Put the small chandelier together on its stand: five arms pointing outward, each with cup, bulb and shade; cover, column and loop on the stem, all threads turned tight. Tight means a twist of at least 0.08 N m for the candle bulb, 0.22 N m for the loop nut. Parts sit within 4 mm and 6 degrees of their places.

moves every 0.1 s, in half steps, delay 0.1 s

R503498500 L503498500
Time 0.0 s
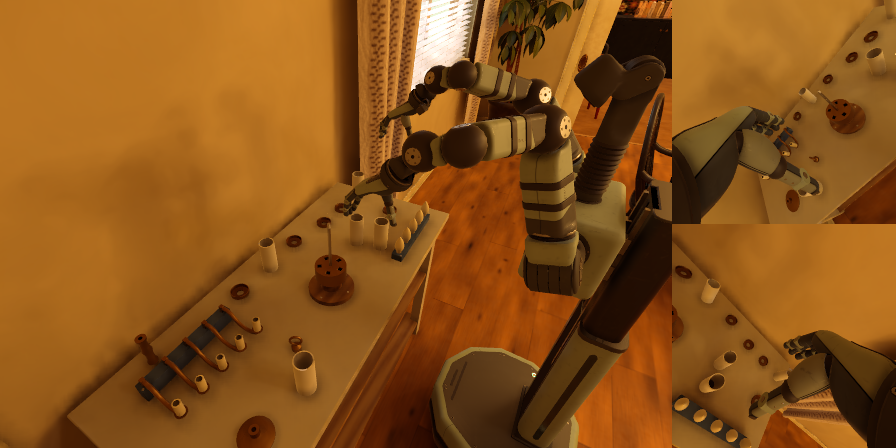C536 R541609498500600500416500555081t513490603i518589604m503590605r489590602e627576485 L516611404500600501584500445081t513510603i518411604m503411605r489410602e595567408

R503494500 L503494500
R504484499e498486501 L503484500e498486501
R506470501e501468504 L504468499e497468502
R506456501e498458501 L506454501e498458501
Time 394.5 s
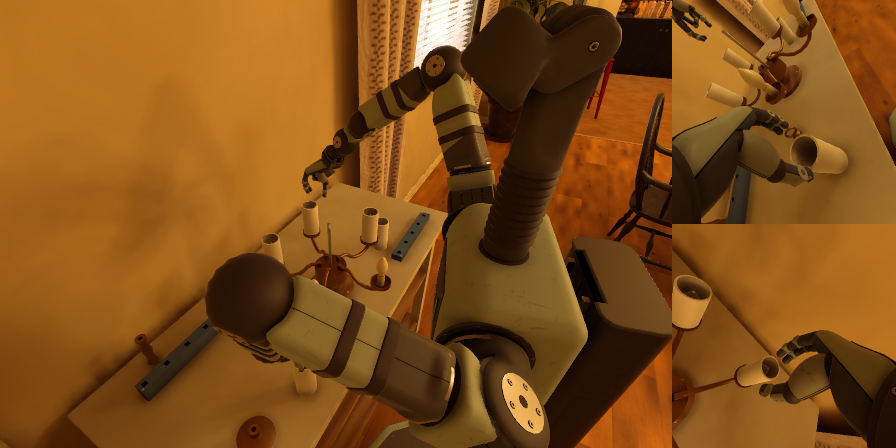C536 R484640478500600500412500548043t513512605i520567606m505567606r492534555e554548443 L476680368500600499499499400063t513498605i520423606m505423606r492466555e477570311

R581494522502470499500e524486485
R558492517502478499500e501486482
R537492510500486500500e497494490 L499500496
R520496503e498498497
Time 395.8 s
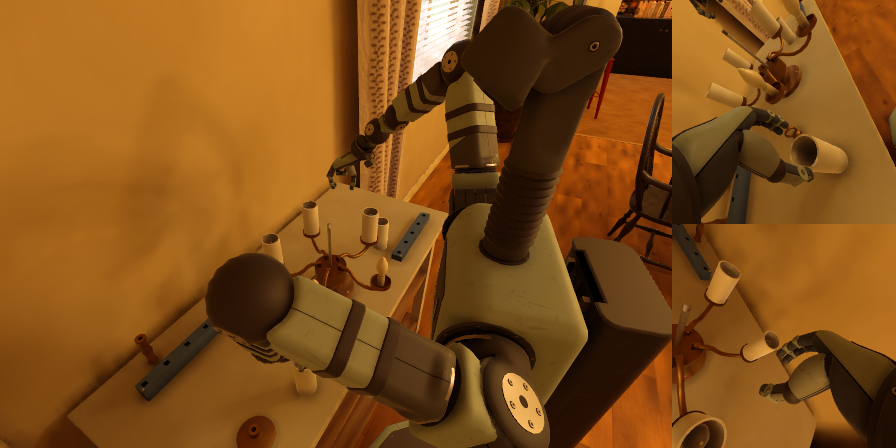C536 R501638483500600500404500528043t513512605i520567606m505567606r492534555e564545441 L476680368500600499499499400063t513498605i520423606m505423606r492466555e477570310

hold
L500510497
L500522500
L500536500
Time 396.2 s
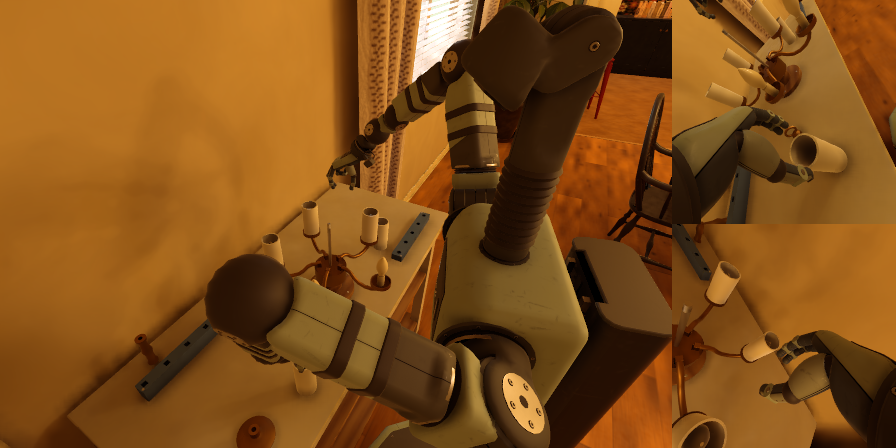C536 R500638483500600500404500528043t513512605i520567606m505567606r492534555e564545441 L476680367500600499499499400063t513498605i520423606m505423606r492466555e476571310

L500544500
L499538498503500500500
L500524497
L502510496
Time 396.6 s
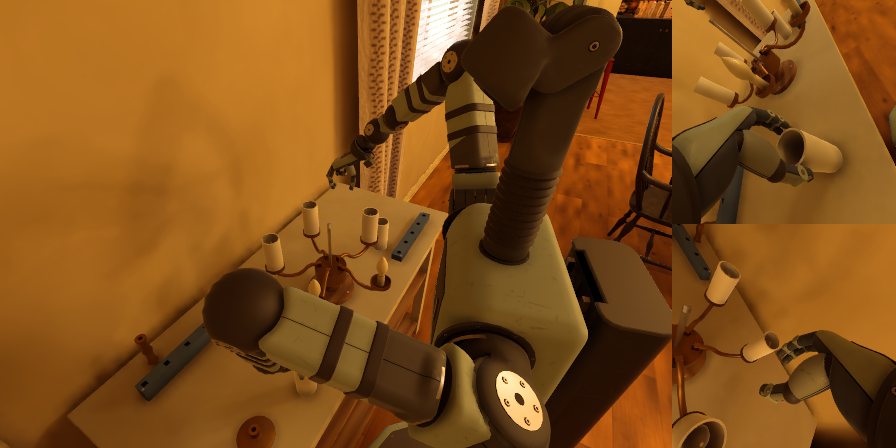C536 R500639483500600500404500528043t513512605i520567606m505567606r492534555e564545441 L475689368500600500498500400063t513498605i520423606m505423606r492466555e473578312

hold
L502500499
hold
hold
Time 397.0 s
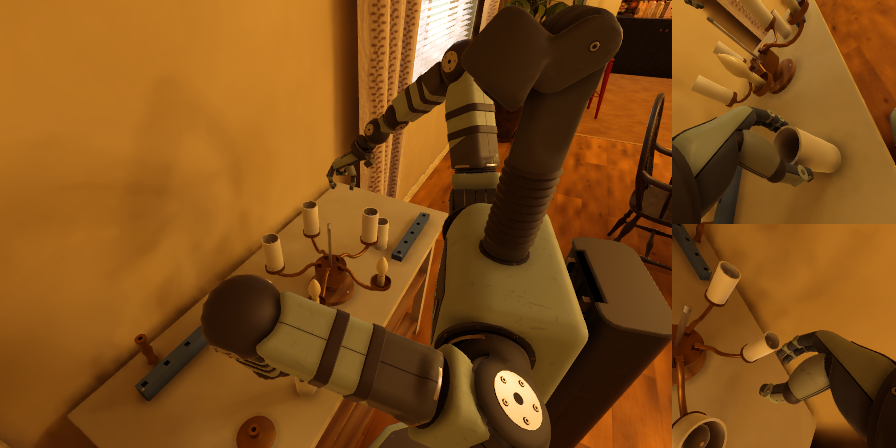C536 R501638483500600500404500528043t513512605i520567606m505567606r492534555e564545441 L475690368500600500499500400063t513498605i520423606m505423606r492466555e473580312

hold
Lt500498500i500501500m500501500
Lt500495500i500504500m500505500
Lt500491500i500507500m500508500
Lt500489500i500510500m500510500
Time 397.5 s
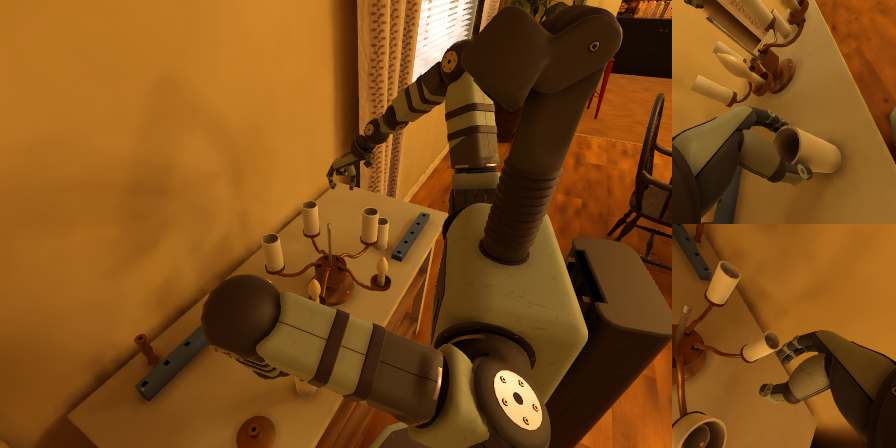C536 R500638483500600500404500528043t513512605i520567606m505567606r492534555e564545441 L475690368500600500499500400057t513495605i520426606m505426606r492466555e473580312

Lt500498500i500499500m500501499
Lt500496500i500499500m500500499r500500499
Lt500490499i499502500m500502499r500500497
Lt500488499i499505500m500505499
L502496499t501486498i500508499m500508499r500500498
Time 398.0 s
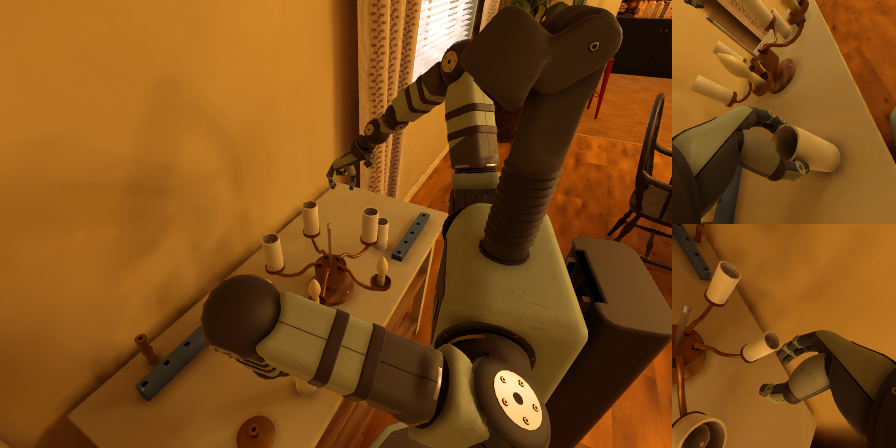C536 R500638483500600500404500528043t513512605i520567606m505567606r492534555e564545441 L475690368500600500499500400048t513489605i520429606m505429605r492466554e473580312

L502488499i500509499m500509498r500500498
L501478502m500509499r500500498
L502458506t501486498r500500498
L504436512r500500498
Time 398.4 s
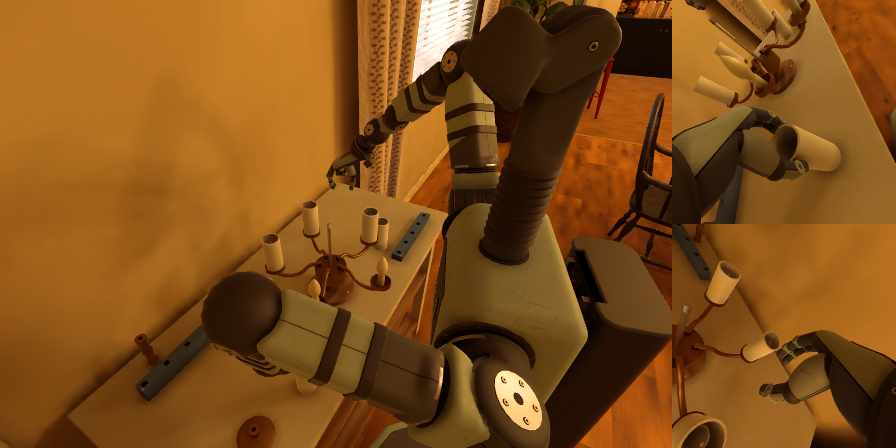C536 R500639483500600500404500528043t513512605i520567606m505567606r492534555e564545441 L475688368500600500499500400046t513489604i520430605m505431605r492466551e473578312

L504412519
L505394524r500500498e545424487
L505384526
L503382528
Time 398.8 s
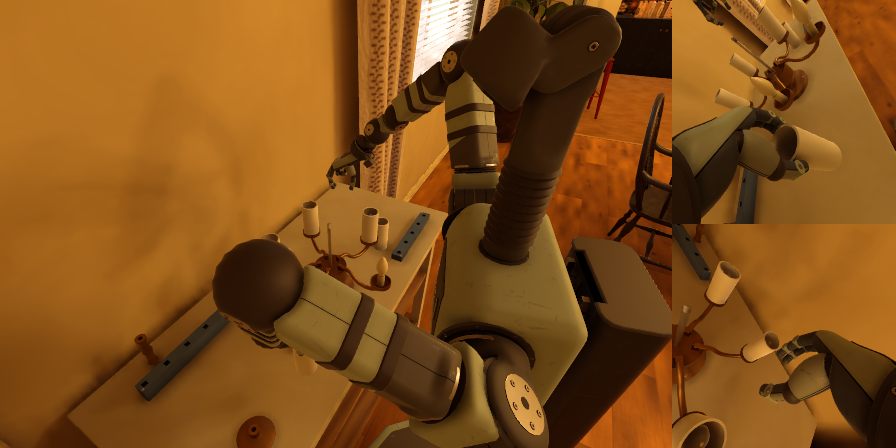C536 R500639483500600500404500528043t513512605i520567606m505567606r492534555e564545441 L476671372500600500498500400046t513489604i520431605m505431605r492466549e481564311

L503382530r500499499
L505386536
L506402548
L508420561
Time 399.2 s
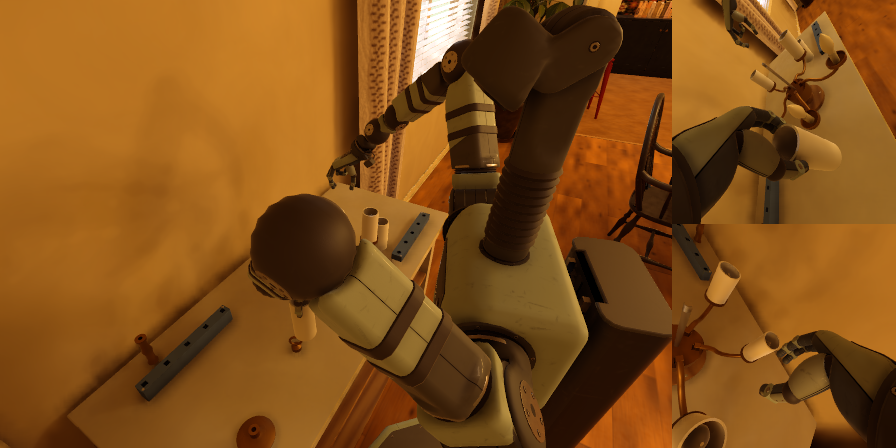C536 R500638483500600500404500528043t513512605i520567606m505567606r492534555e564545441 L477646379500600500498500400046t513489604i520431605m505431605r492465548e493550307

L512446576r499499499
L513464588
L512484586
L512494576
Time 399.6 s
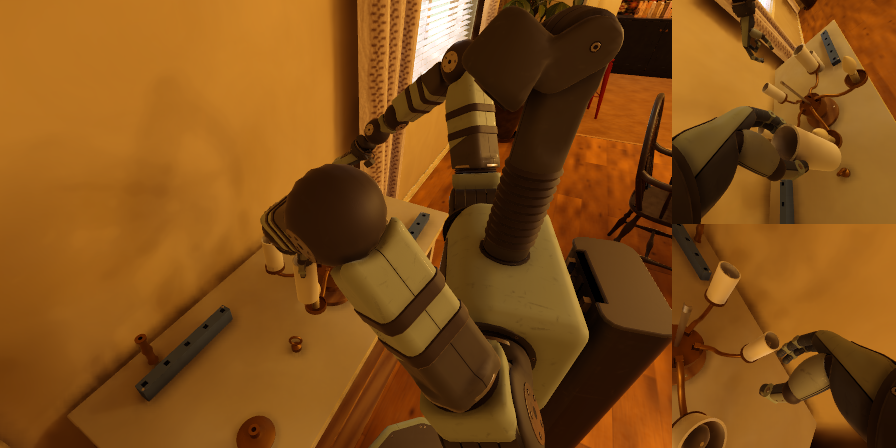C536 R500638483500600500404500528043t513512605i520567606m505567606r492534555e564545441 L479634395500600499498499400046t513489604i520431605m505431605r491464547e499547315

L508498551
L506498528
L504498512
L502498503
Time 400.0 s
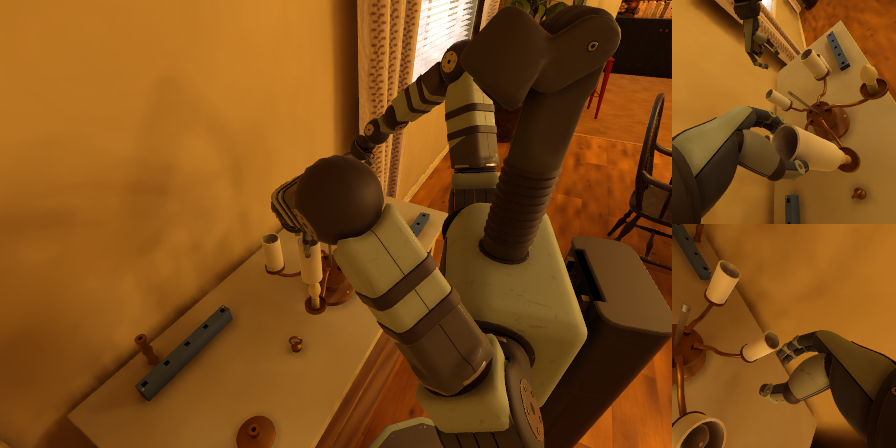C536 R500639483500600500404500528043t513512605i520567606m505567606r492534555e564545441 L480633408500600499498499400046t513489604i520431605m505431605r491464547e499551324

hold
L502498499
hold
hold
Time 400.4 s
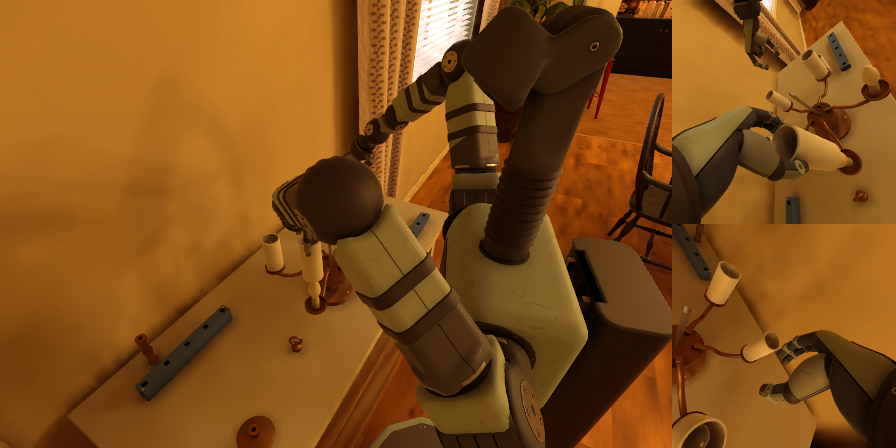C536 R500638483500600500404500528043t513512605i520567606m505567606r492534555e564545441 L480633409500600500498500400046t513489604i520431605m505431605r491464547e499551325

hold
L504500495501498502500
L504506492504498505500
L506522491505500506500
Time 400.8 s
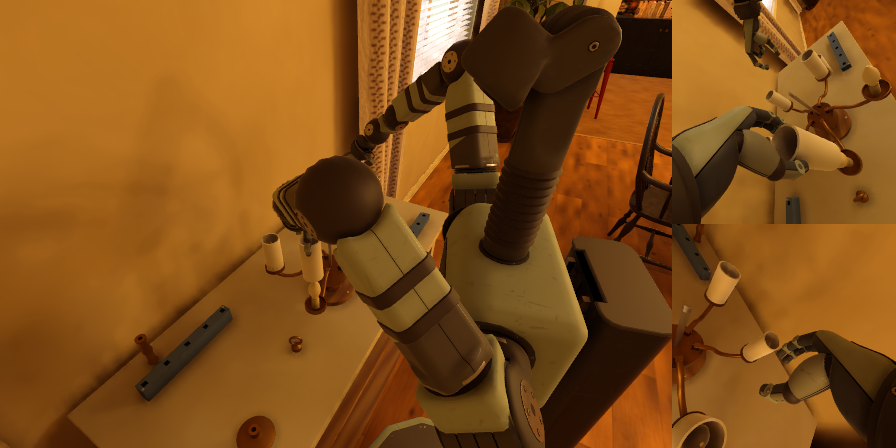C536 R500638483500600500404500528043t513512605i520567606m505567606r492534555e564545441 L481634409500600500499500400046t513489604i520431605m505431605r491464547e500551325

L507538492504500505500
L506554495502500503500
L503564498
L502570499
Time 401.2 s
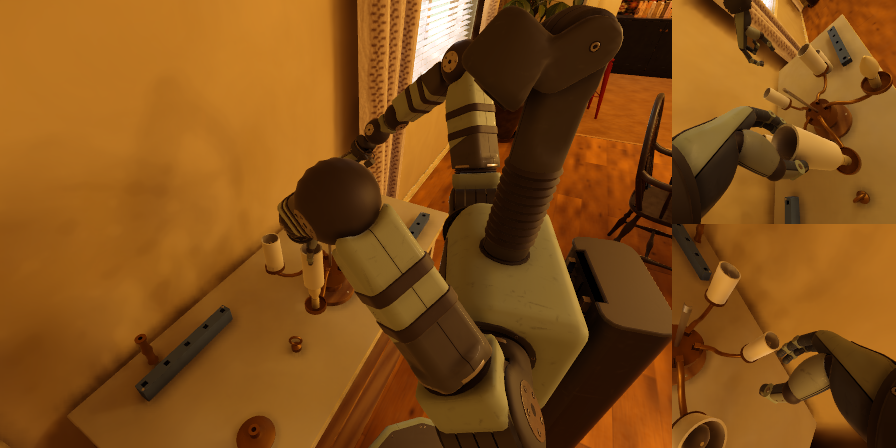C536 R500638483500600500404500528043t513512605i520567606m505567606r492534555e564545441 L481643408496600503499503400046t513489604i520431605m505431605r491464547e497554328

L502566499
L502546499
L502528496
L502514496
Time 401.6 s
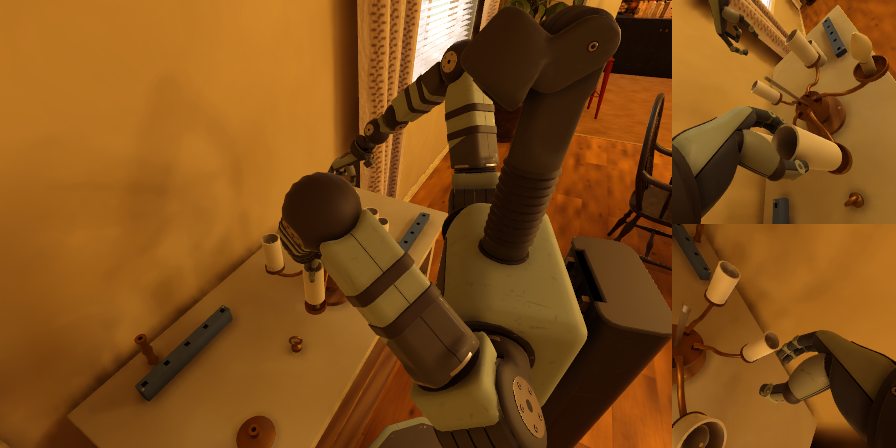C536 R500639483500600500404500528043t513512605i520567606m505567606r492534555e564545441 L481655408496600503499503400046t513489604i520431605m505431605r491464547e494559332

L503506498
hold
hold
hold
